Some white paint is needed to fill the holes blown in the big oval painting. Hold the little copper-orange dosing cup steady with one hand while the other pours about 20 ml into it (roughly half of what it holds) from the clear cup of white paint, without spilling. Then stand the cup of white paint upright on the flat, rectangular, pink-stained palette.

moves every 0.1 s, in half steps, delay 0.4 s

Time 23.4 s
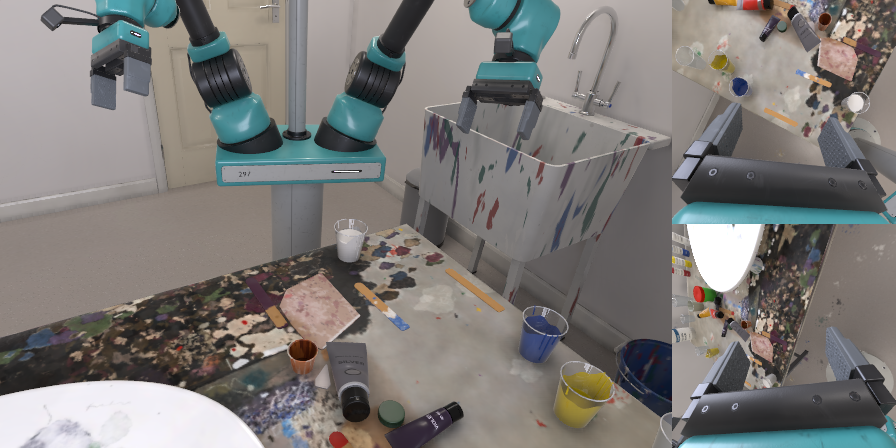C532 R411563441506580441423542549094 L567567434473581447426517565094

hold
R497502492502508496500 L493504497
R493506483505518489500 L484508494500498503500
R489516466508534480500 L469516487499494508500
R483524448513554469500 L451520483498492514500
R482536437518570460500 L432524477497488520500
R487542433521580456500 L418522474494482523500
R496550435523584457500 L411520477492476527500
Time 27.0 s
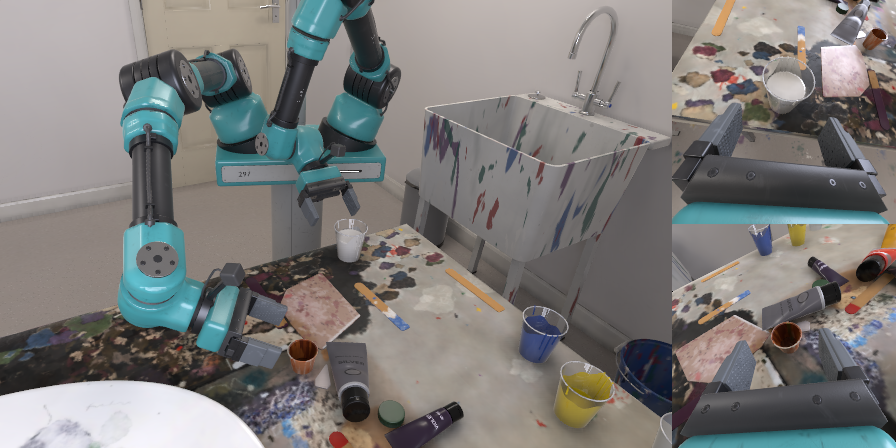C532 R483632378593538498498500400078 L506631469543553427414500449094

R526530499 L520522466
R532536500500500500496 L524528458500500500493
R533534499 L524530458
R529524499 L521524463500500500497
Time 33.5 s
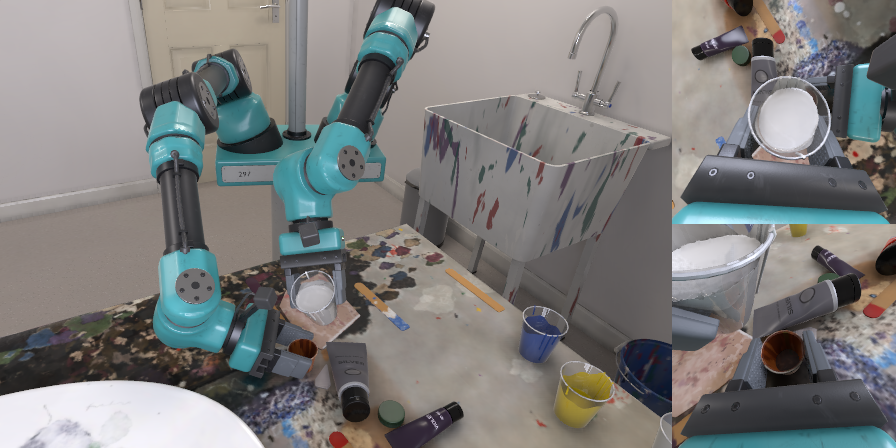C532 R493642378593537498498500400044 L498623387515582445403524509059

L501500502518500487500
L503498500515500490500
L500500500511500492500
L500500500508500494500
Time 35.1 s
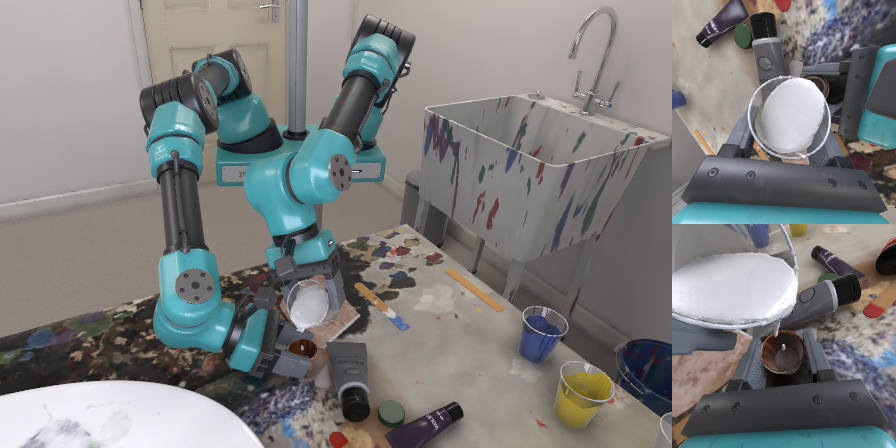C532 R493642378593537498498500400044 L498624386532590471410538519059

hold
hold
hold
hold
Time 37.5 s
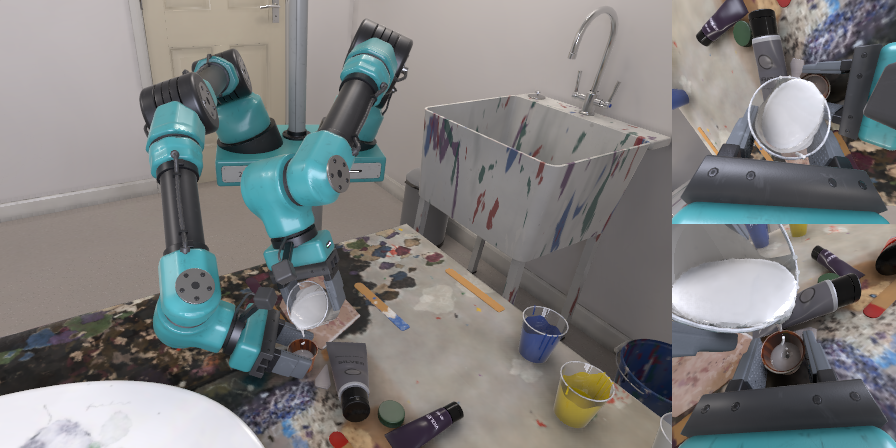C532 R493642378593537498498500400044 L498624386534590474410539520059

hold
hold
hold
hold
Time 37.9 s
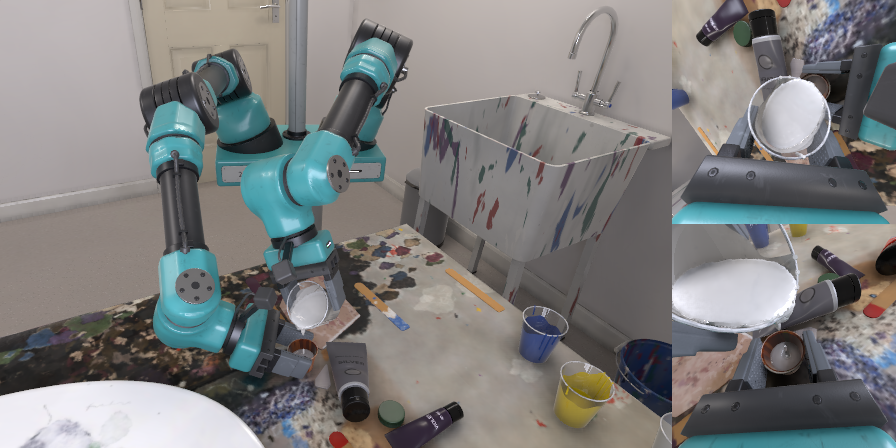C532 R493642378593537498498500400044 L498624386534590474410539520059

hold
hold
hold
hold
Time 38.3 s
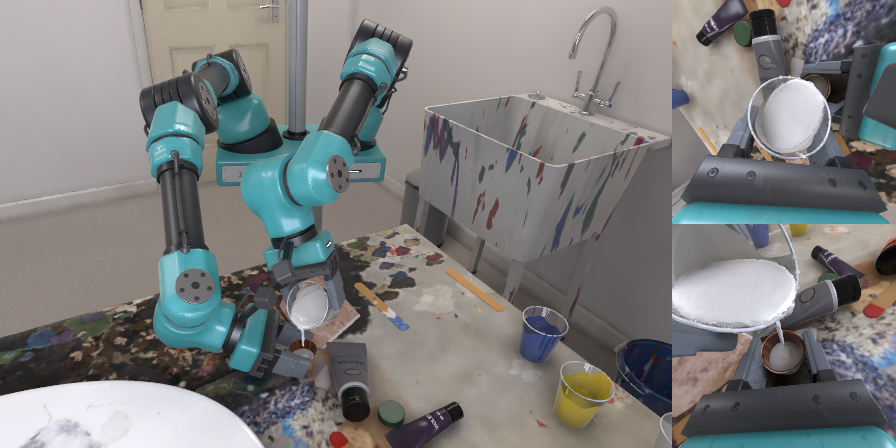C532 R493642378593537498498500400044 L498624386534590474410539520059

L500498500502500499500
hold
L500500500502500499500
hold
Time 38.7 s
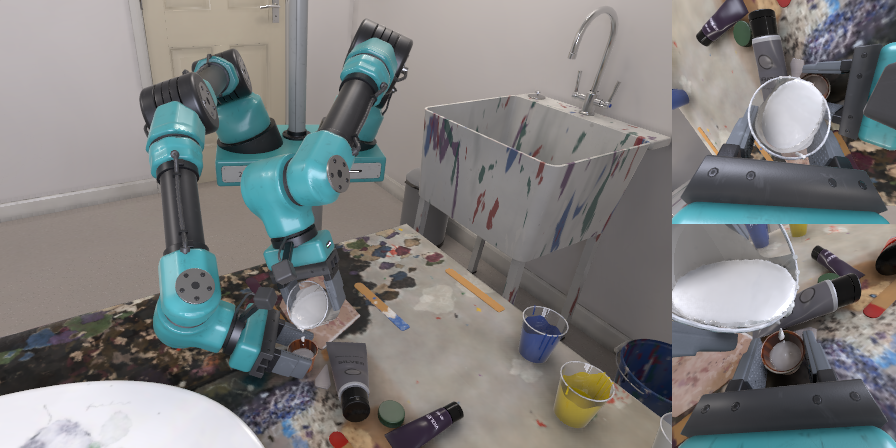C532 R493642378593537498498500400044 L498624386534590474410539520059

L500500500502500499500
L500498500500500500500
L498500501492500506500
L500502500482500513500
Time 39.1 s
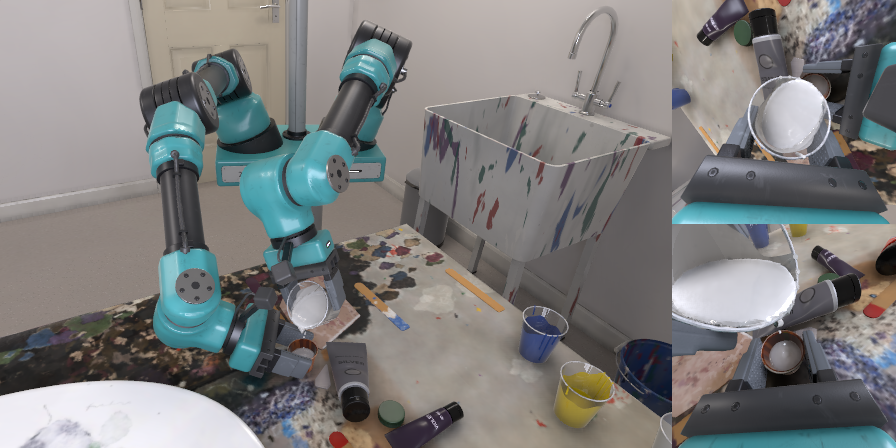C532 R493642378593537498498500400044 L498624386535590475411540521059

L502500499474500516500
L500500500471500518500
L498498501471500521500
L500498503474500518500
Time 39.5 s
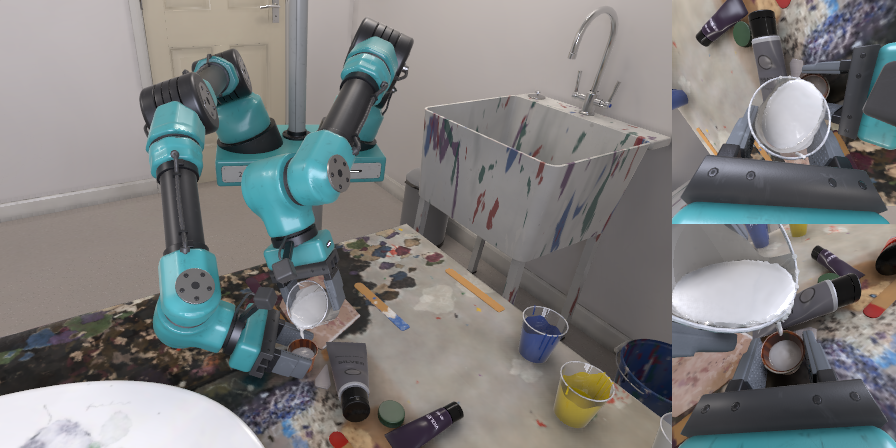C532 R493642378593537498498500400044 L498624386532590472410538519059

L500498503478500513500
L501500502484500512500
L501498502490500507500
L501500502495500503500
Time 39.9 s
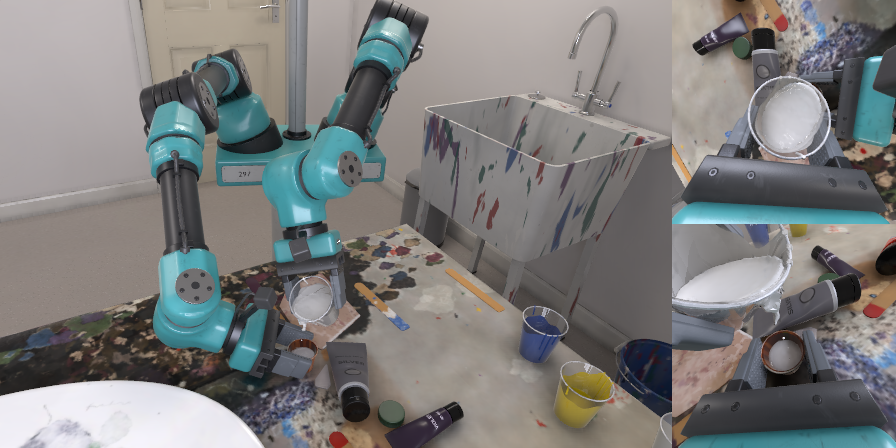C532 R493642378593537498498500400044 L498624386520586452405529511059

hold
hold
hold
hold
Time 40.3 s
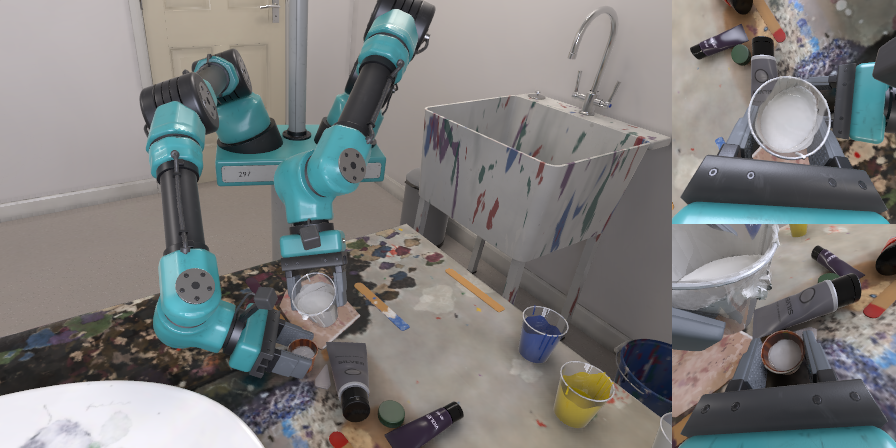C532 R493642378593537498498500400044 L498624387515581443403523508059

hold
hold
hold
hold
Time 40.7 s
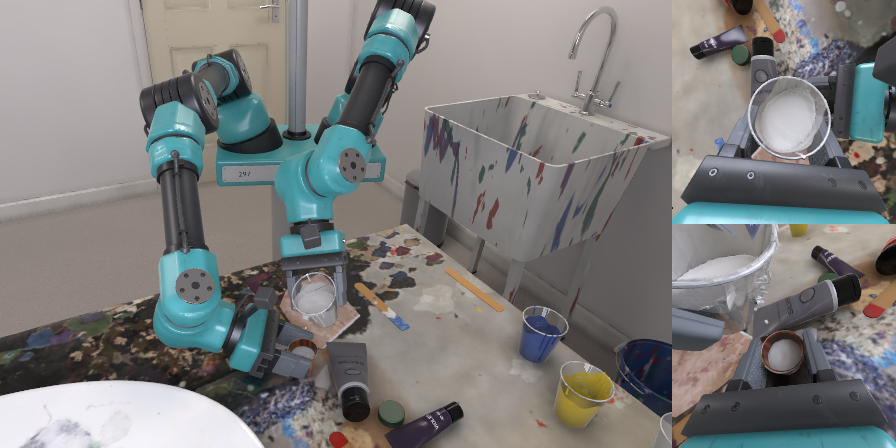C532 R493642378593537498498500400044 L499624387514581443403523508059

hold
hold
hold
hold
